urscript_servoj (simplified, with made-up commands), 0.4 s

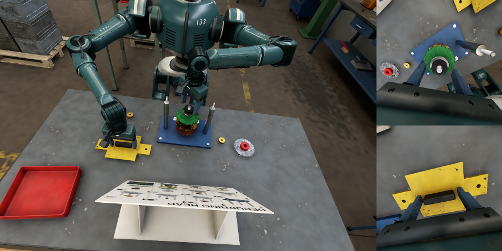R joints 81 34 -96 75 -94 78 -138, 545 -202 26, -1 0 -100, 0 -100 0, 86. L joints 105 25 -98 103 -78 85 -147, 420 57 187, 1 0 -100, -69 -72 0, 63. Torso joints 429. Base. Camera 949 25 713, -63 5 -78, -7 99 12
right: servoj([1.4183, 0.5857, -1.6815, 1.3067, -1.6379, 1.3537, -2.4062])
right: rq_move(57)
left: servoj([1.8259, 0.4431, -1.7107, 1.8057, -1.3600, 1.4880, -2.5671])
left: rq_move(109)
set_torso([0.429])
set_base([0.000, 0.000, 0.0000])

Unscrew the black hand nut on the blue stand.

right: servoj([1.4186, 0.5885, -1.6801, 1.3103, -1.6373, 1.3526, -2.4058])
left: servoj([1.7972, 0.4433, -1.7285, 1.8134, -1.3933, 1.4621, -2.5604])
set_base([0.000, 0.000, 0.0001])
